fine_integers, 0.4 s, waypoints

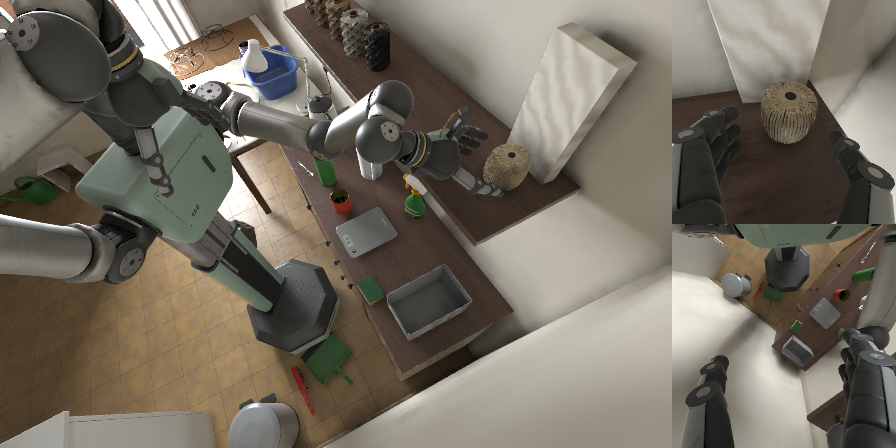R 330 -67 1654, 0 0 -100, 0 100 0, 126, tips 0 -75 145, 23 74 147, 0 74 147, -23 74 147. L 788 143 1481, 77 37 -52, 44 -90 0, 102, tips 0 62 145, 23 -58 147, 0 -58 147, -23 -58 147. Camera 727 -301 1983, -30 42 -85, 93 33 -17
33011,-6750,165380,9,-31387,-5,12610,0,-7530,14509,2303,7362,14674,0,7362,14675,-2303,7362,14675,78753,14304,148123,-24967,-5772,-14022,10219,0,6227,14503,2303,-5764,14650,0,-5762,14703,-2303,-5781,14668

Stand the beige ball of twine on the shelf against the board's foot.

32947,-6837,165373,1,-31402,-11,12610,0,-7528,14510,2303,7360,14675,0,7360,14675,-2303,7360,14675,72630,11368,150053,-22832,-5324,-16582,10037,0,5992,14502,2303,-5809,14644,0,-5806,14696,-2303,-5827,14661
